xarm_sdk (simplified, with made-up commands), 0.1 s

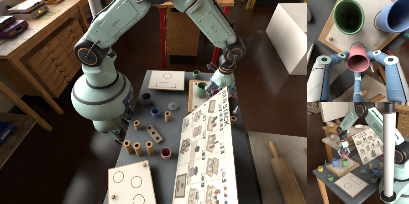R 556 19 110, 0 0 -100, 99 16 0, 49, tips 0 -32 146, 28 17 146, -29 17 146. Base. Camera 386 -554 705, -18 62 -76, 98 18 -9
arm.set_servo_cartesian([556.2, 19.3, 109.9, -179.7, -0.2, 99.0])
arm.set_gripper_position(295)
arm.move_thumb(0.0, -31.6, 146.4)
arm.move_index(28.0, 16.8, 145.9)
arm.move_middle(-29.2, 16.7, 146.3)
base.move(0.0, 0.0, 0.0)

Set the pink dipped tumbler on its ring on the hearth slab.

arm.set_servo_cartesian([555.0, 17.6, 107.9, -179.8, -0.2, 99.0])
arm.set_gripper_position(207)
arm.move_thumb(0.0, -20.9, 142.8)
arm.move_index(15.7, 8.9, 141.3)
arm.move_middle(-15.9, 8.8, 141.6)
base.move(-0.2, 0.0, 0.0)
